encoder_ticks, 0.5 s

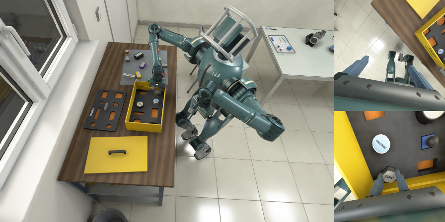R joints 104 57 -121 128 -96 71 14, 346 -223 49, 0 0 -100, 83 -56 0, 33. L joints 133 56 -100 115 -57 103 -119, 348 231 323, 0 0 -100, 0 -100 0, 110. Torso joints 349. Base. Camera 772 586 1107, -31 -48 -82, -87 49 4
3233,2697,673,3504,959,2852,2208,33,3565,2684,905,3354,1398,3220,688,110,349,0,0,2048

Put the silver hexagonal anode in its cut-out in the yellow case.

3213,2690,666,3495,941,2838,2211,26,3565,2684,905,3354,1398,3220,688,110,349,0,0,2048
